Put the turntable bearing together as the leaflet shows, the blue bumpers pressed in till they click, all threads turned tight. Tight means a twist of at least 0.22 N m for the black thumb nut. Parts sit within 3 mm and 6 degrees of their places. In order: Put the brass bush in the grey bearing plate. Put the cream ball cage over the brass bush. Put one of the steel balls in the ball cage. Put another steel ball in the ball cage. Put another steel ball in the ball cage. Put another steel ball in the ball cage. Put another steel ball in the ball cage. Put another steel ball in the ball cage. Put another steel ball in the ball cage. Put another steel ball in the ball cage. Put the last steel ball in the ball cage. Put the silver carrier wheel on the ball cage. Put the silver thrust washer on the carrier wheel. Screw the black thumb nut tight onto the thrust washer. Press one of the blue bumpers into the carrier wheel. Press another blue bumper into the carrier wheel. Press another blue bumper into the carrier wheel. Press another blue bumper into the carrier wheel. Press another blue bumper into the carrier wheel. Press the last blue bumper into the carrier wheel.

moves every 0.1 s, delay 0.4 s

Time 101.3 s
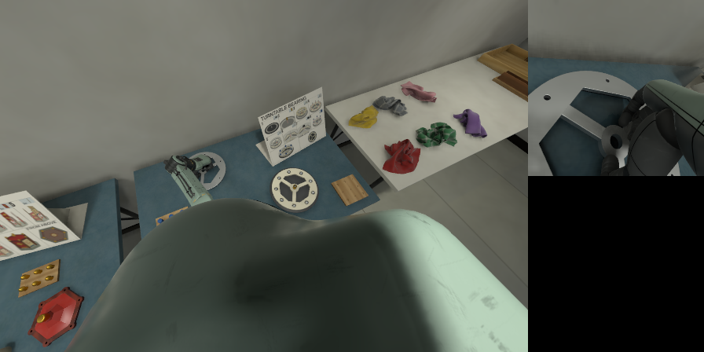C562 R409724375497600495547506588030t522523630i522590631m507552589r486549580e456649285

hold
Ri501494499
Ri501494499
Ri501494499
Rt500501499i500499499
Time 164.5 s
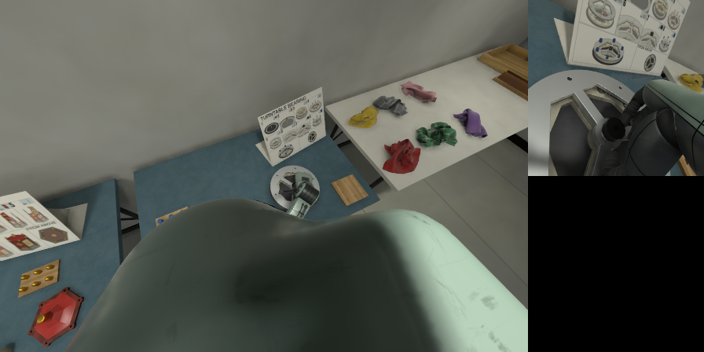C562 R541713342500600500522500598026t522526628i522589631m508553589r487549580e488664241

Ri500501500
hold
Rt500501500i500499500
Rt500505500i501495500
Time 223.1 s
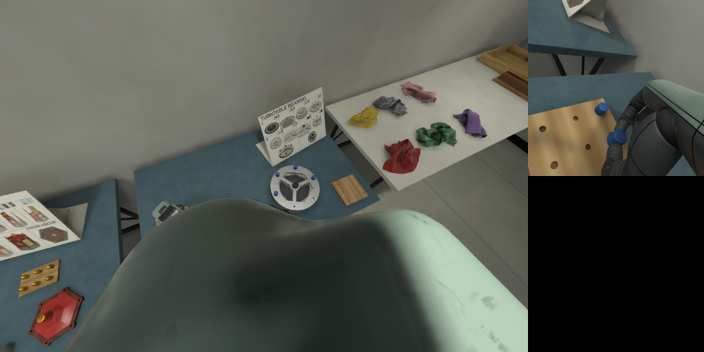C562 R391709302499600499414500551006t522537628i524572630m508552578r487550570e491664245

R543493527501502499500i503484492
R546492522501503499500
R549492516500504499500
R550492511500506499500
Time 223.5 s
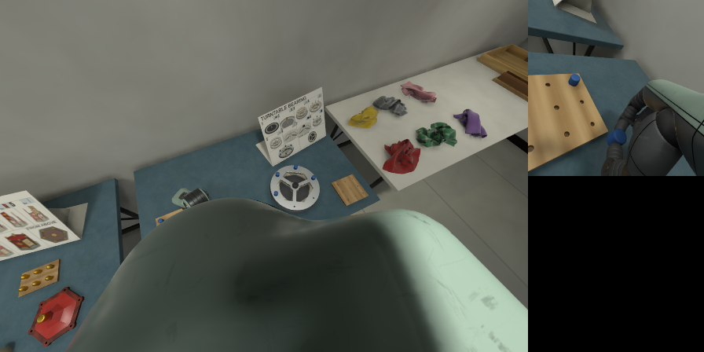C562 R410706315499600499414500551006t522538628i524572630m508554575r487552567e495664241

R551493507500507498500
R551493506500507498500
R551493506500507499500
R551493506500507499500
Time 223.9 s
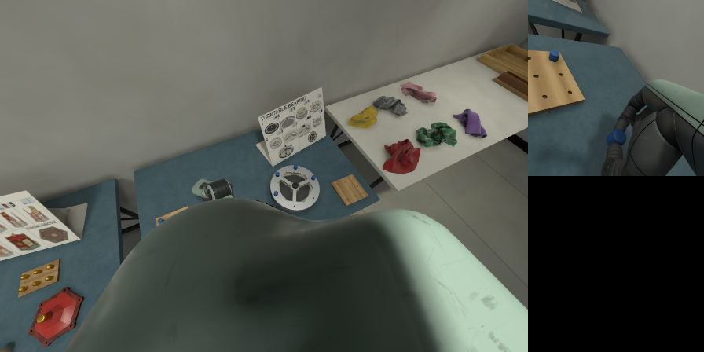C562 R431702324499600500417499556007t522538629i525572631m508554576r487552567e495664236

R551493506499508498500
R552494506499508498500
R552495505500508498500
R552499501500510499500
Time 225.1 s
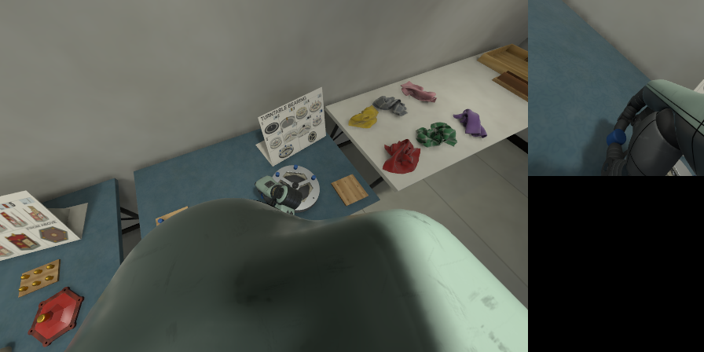C562 R499700326499600500448499586007t522538629i525572631m508554576r487552567e483662228

R544512492499514498500
R535509493499511498500
R525507495499508499500
R514504498
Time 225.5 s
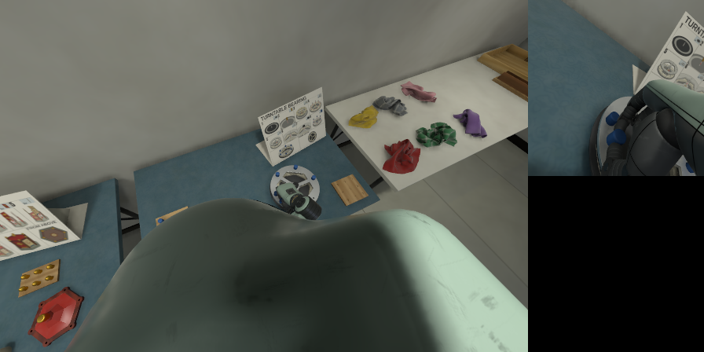C562 R522705322498600500470499595007t522538629i525572631m508554576r487552567e479663231

hold
Rt501513494i502486492
R499500500500501499500t501509496i501490494m500500499r500500499
Rt501507498i501492496
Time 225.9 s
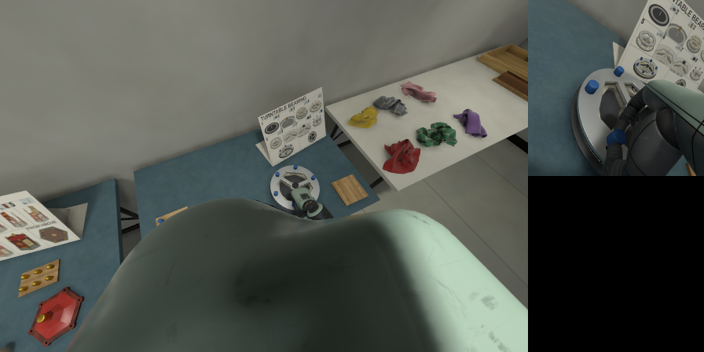C562 R535709319499600500484500599007t522538629i525572631m508554576r487552567e480663235

R500500500
hold
R501503500501500500500t501507497r500500501
R501505500502500501500
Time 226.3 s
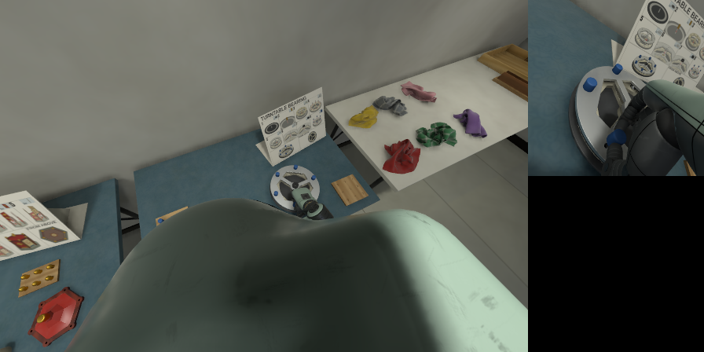C562 R536709319500600499485501599007t522538629i524572631m508554575r487552567e480663236

R500505500502500501500
R500505500
R500506500
R500506500
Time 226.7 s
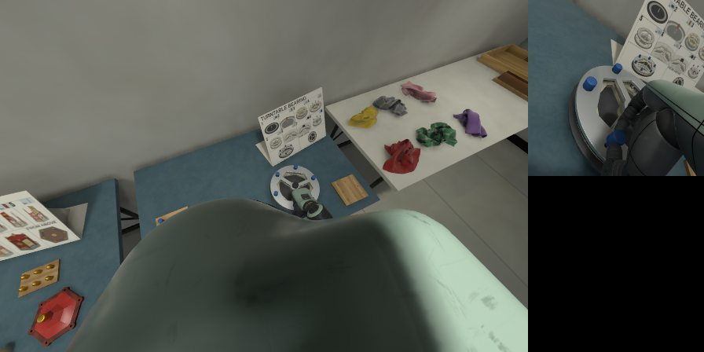C562 R536710319500600500485499599007t522537629i524572631m508554575r487552567e480663235

R500505500
R500505500
R500506500
R500506499t501508497m500500501
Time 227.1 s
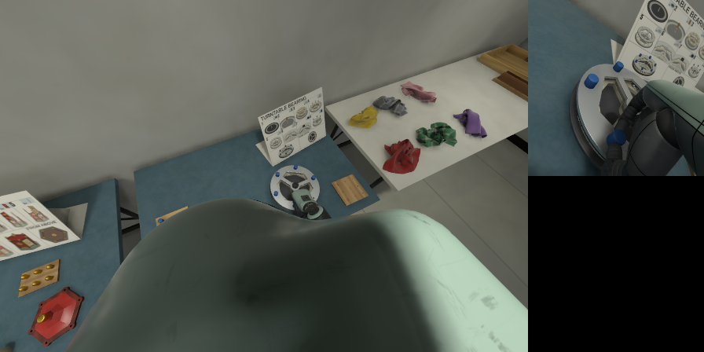C562 R536712319499600502485498599007t522537629i524572631m508554575r487552568e479663235

R499507499t501510497i502491496
R499509499t501511496i502489495
R499510499t501513496i502488494
R499510499t501514495i502486494
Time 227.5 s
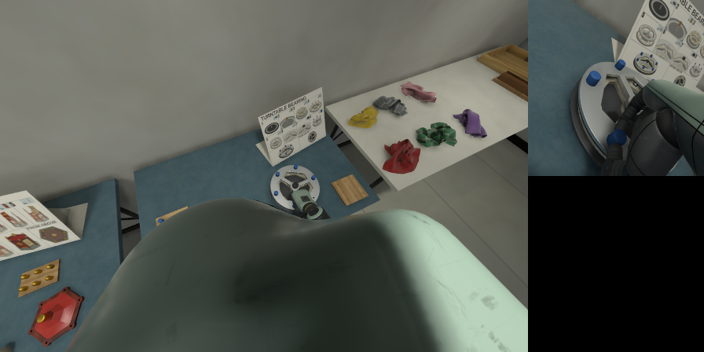C562 R536714319499600502485498599007t522537628i524572630m508554575r487552568e479663235

Rt502516494i503485494
Rt502517494
Ri503485493
hold
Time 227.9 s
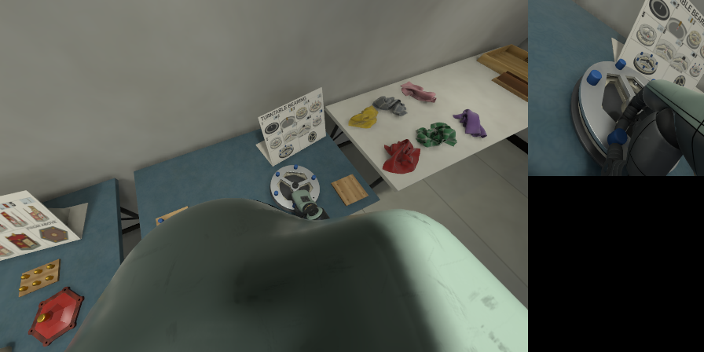C562 R536715320499600503485497599007t522537628i524572629m508554576r487552568e479663236

hold
R499508499t502515494i502486494
R499506499t501507498i501493498
R499505499t500499500i500499500
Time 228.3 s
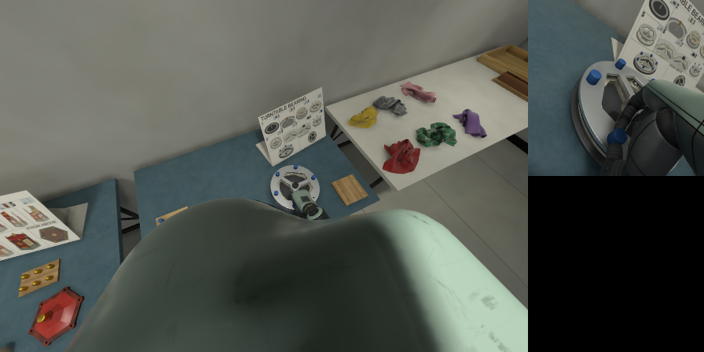C562 R536715320499600503485497599007t522537627i525572629m508554576r487552568e479663236

R499504499i500501500
R499502500t500499500
R499499500t500499500i500501500
R500491500t500497500i500502500
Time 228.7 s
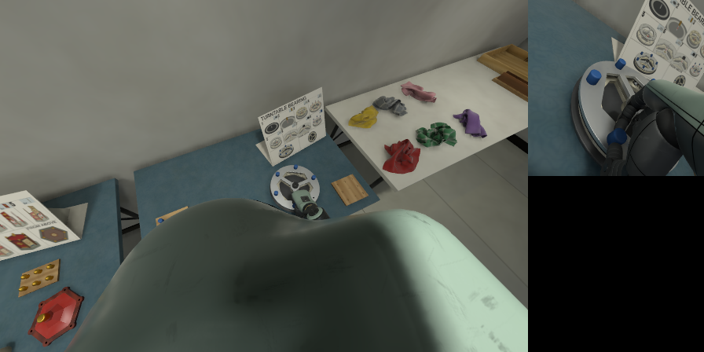C562 R536715319499600502485498599007t523537628i525572630m508554576r487552568e479663235

R498482501t500495500i499504500
R489479508500499500500
R477483517500498500500t500499501i499504501m500499505r500498505
R468491525500497500500t500501501m500500507r500499506
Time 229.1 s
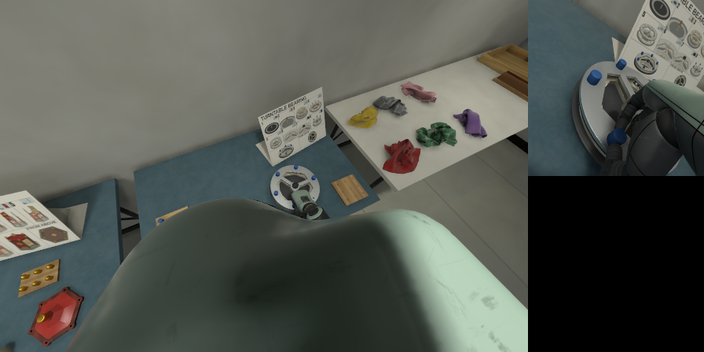C562 R536714319499600502485498599010t522536627i525574630m508554576r487552568e479663235

R463498530500497500500i499502501m500500507r500499506
R460500532500497501500m500500507r500499506
R459500532501496501500m500499506r500498505
R459500532501496500500m500499505r500498505
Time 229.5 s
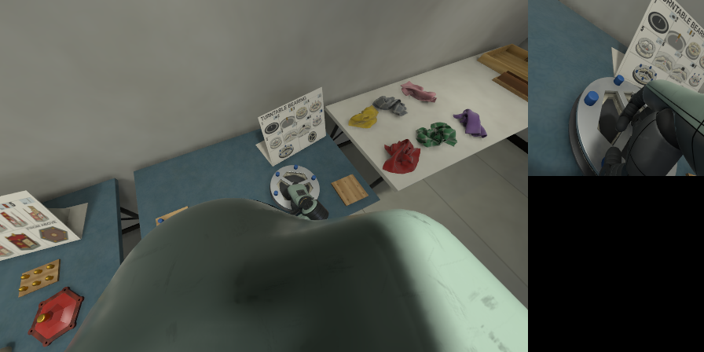C562 R529706324500600502483498599016t522532628i524579630m508553579r487551570e480663234

R458500532501496501500
R457500530501496501500
R455501527501496501500
R452501515501496501500
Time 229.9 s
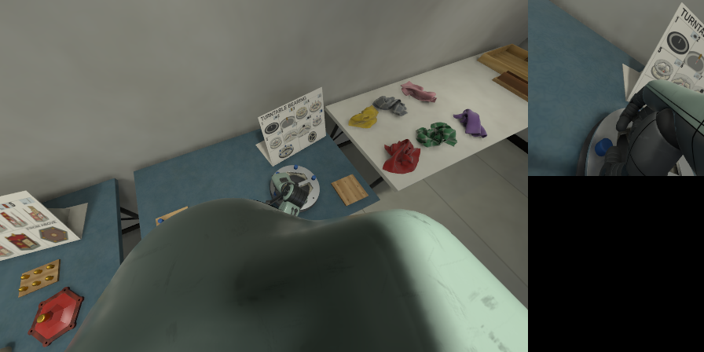C562 R511706338500600501478499597015t522533628i523580631m508553588r487549578e485663233

R450501501501496501500
R450502489501496501500
R451503481501495501500
R452503479500495501500
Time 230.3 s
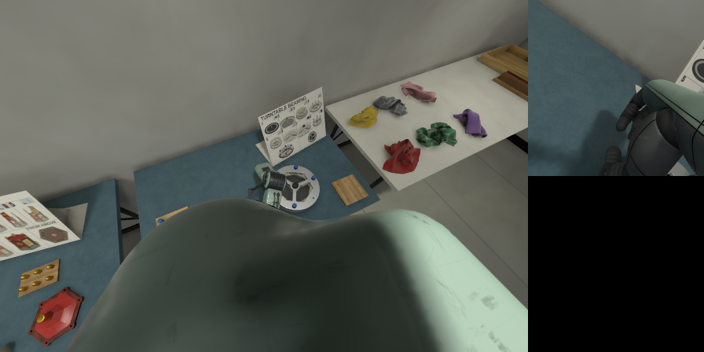C562 R491706350500600501472499596015t522533628i523580631m508553589r487548580e490664239

R452503478500495501500
R452502479500495501500
R451503478500495501500
R451503479500495501500
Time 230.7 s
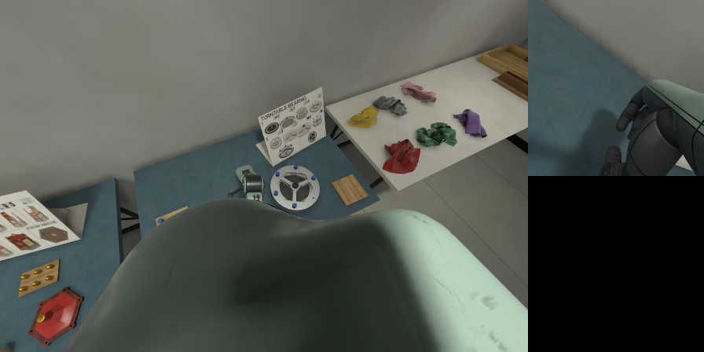C562 R469707345500600501465499594015t522533628i523580631m508553589r487548580e492664234

R452503479499495501500
R452502479499495501500
R452502479499496501500
R452503479499496501500
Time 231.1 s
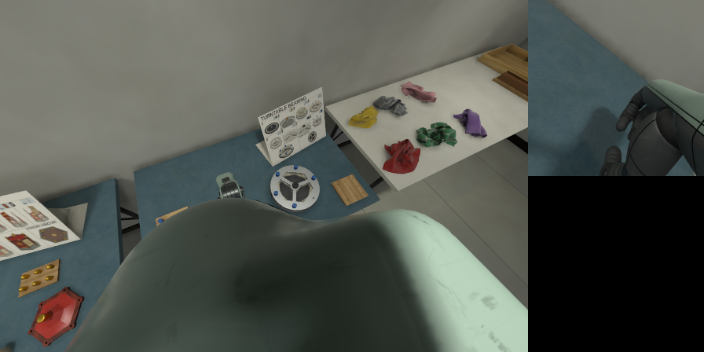C562 R447708335500600501459499591015t522533628i523580631m508553589r487548580e496663231

R451503479500495501500
R451502479500495501500
R452502479499495500500
R452502480499495500500
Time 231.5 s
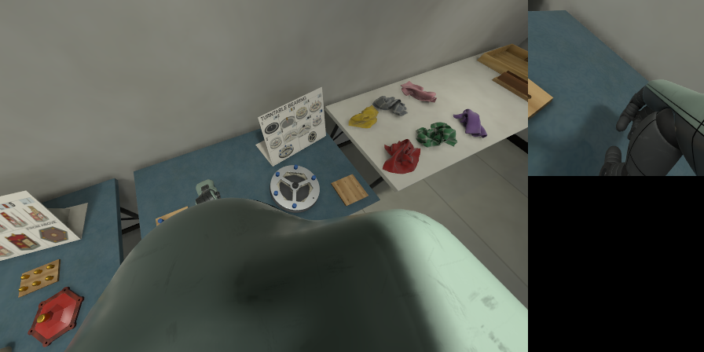C562 R426709326500600501453499588015t522533628i523580631m508553589r487548580e499663235

R452503480499495501500
R452503479499495501500
R452502479499495501500
R455501481499496501500
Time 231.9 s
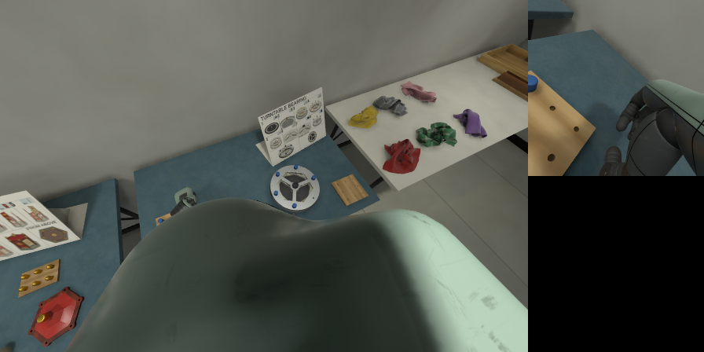C562 R404710316501600501446500584015t522533628i523580631m508553589r487548580e494664242

R461501483499496501500
R470501487500497500500
R478501491500498500500
R488501495
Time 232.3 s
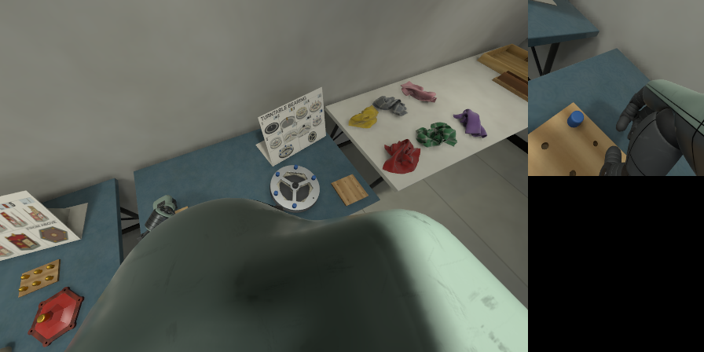C562 R382711307500600500441500580015t522533628i523580631m508553589r487548580e483664249

R497500499
hold
hold
R500512501
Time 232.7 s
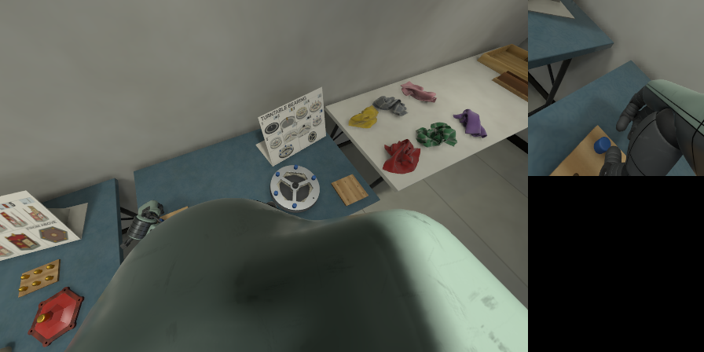C562 R370712301501600500438500578015t522533628i523580631m508553589r487548580e473662251

R500523501500499501500
R500524500
R500519500
R500510500
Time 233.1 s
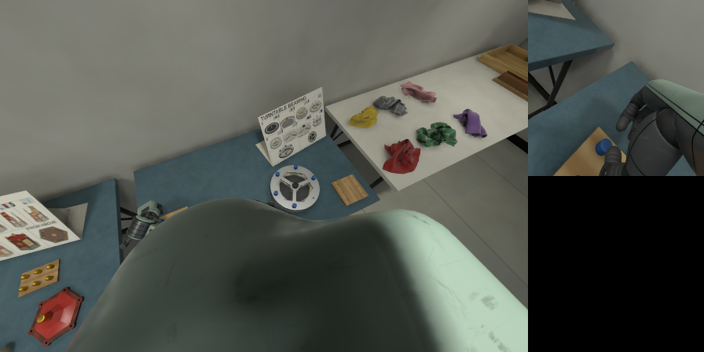C562 R370712302500600500437500578015t522533628i523580631m508553589r487548580e473662251

hold
hold
Rt500501500i500498500
Rt500505500i500495500
